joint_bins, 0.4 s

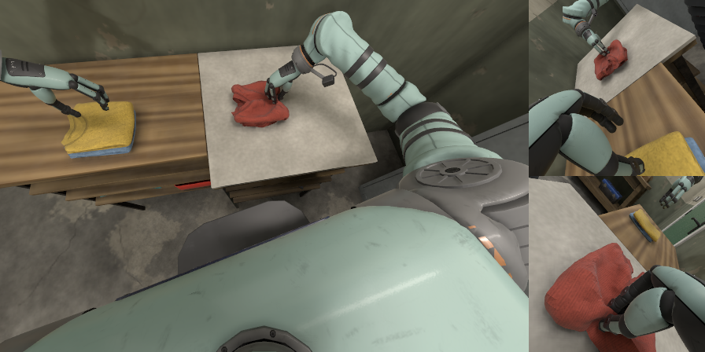R joints 39 54 -22 101 118 -90 -21, 481 -211 33, 1 6 -100, 15 99 6, 0, tips 12 31 106, 18 42 106, 4 43 105. L joints 70 75 -55 96 141 -80 -31, 505 234 128, -1 0 -100, -9 100 0, 44, tips 13 -11 105, 18 -68 106, 4 -68 105. Torso joints 204. Base. Head -20 63. Camera 137 -22 476, 26 -16 -95, -34 -94 6

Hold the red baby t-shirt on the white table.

120 129 134 126 132 130 117 0 128 128 128 128 128 128 128 128 128 128 128 128 128 128 128 128 139 128 128 128 128 128 128 128 128 128 128 128 128 128 128 128
